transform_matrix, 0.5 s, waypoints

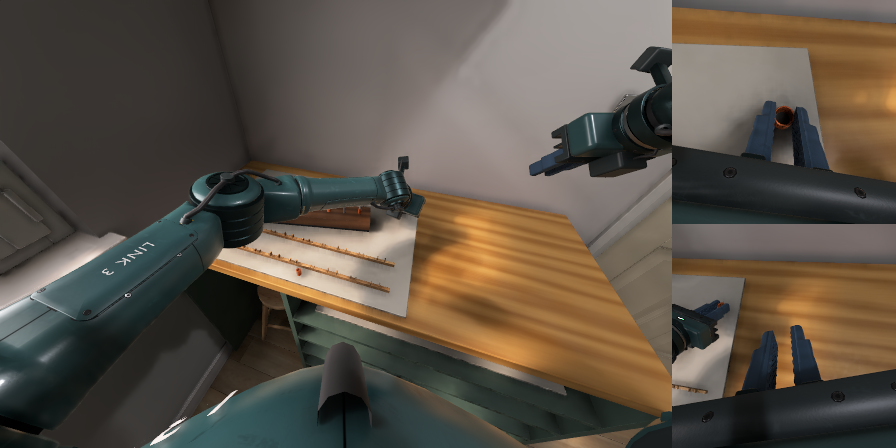R 473 -349 232, 64 0 -76, 0 -100 0, 15. L 628 -182 24, 62 -39 -68, -53 -85 0, 18. Base. Head 1 42. Camera 113 2 419, 74 2 -67, 3 -100 0
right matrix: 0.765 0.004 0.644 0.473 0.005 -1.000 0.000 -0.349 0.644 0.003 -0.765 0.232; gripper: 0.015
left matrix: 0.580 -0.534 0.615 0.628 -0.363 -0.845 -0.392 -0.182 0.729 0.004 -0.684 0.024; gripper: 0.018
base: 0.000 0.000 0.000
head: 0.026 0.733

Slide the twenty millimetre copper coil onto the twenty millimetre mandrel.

left matrix: 0.620 -0.432 0.655 0.607 -0.286 -0.902 -0.323 -0.072 0.730 0.013 -0.683 0.135; gripper: 0.000
